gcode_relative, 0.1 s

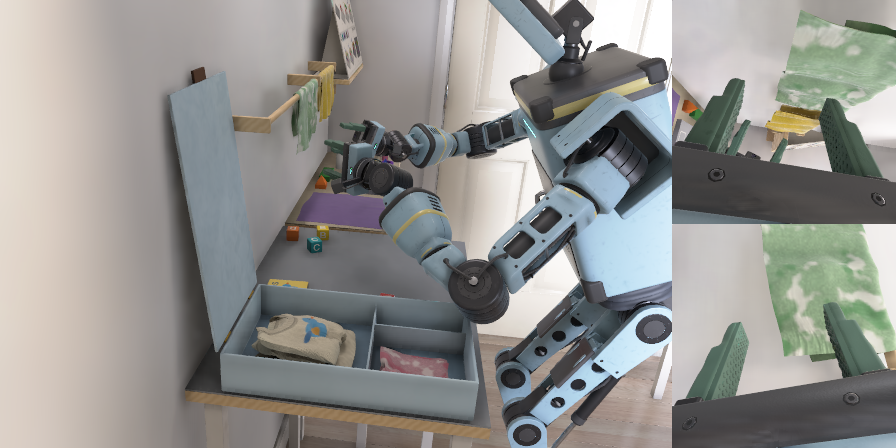R 606 -181 262, 70 68 23, -31 -1 95, 60. L 603 25 266, 73 -68 1, -2 -1 100, 60. Base. Camera 406 1347 648, 12 -92 -38, -99 -15 4

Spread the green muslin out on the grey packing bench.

T1 G91 G1 X1.5 Y0.3 Z0.9 A-0.1 B-2.9 C0.0 S59.9
T2 G91 G1 X-0.4 Y-0.1 Z3.6 A-0.1 B0.7 C-0.2 S59.7
